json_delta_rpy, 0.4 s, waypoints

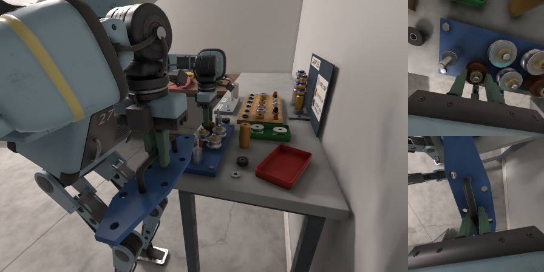R 391 -253 170, 0 2 -100, 100 -1 0, 12. L 363 181 69, 0 0 -100, -1 -100 0, 38. Base. Camera 569 -535 374, -27 85 -45, 96 28 -4

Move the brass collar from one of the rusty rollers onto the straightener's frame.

{"right": {"position": {"x": -0.7, "y": -0.3, "z": 4.0}, "rotation": {"roll": -0.1, "pitch": 0.2, "yaw": 0.0}, "grip": 0.00}, "left": {"position": {"x": -0.6, "y": 0.3, "z": 0.4}, "rotation": {"roll": 0.4, "pitch": 0.0, "yaw": 0.0}, "grip": 0.14}, "base": {"forward": 0.0, "left": -0.4, "turn_left": 0.0}}
